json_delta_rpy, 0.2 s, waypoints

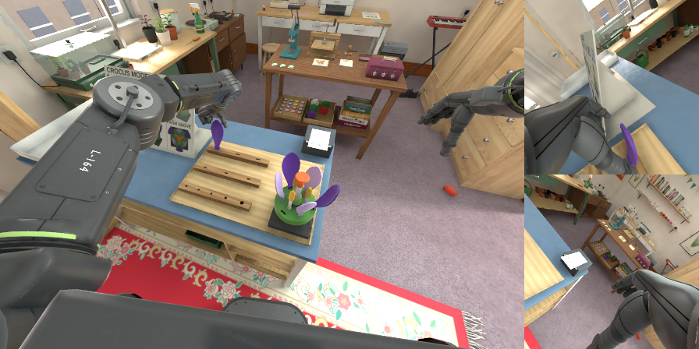R 476 -309 332, 0 0 -100, 100 0 0, 81, tips 13 -10 103, 18 89 104, 3 90 105, -11 90 102, -24 88 86. L 697 259 147, 13 -3 -99, -20 -98 0, 53, tips 13 6 104, 12 -84 105, 5 -37 63, -8 -34 56, -18 -33 50. Base. Head 7 52. Camera 129 8 588, 61 7 -79, 12 -99 0

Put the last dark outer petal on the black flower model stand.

{"right": {"position": {"x": 0.3, "y": 0.0, "z": -0.1}}, "left": {"position": {"x": 2.5, "y": -1.6, "z": -24.5}, "rotation": {"roll": 0.0, "pitch": 0.0, "yaw": -0.1}, "grip": 0.54, "thumb": {"thumb_x": 0.0, "thumb_y": -9.0, "thumb_z": 2.0}, "index": {"index_x": 0.0, "index_y": 9.0, "index_z": 2.0}, "middle": {"middle_x": 0.4, "middle_y": -0.2, "middle_z": -0.2}, "ring": {"ring_x": 0.0, "ring_y": 0.0, "ring_z": -1.0}, "little": {"little_x": 0.0, "little_y": 0.0, "little_z": -1.0}}, "base": {"forward": 0.0, "left": -0.2, "turn_left": 0.0}}
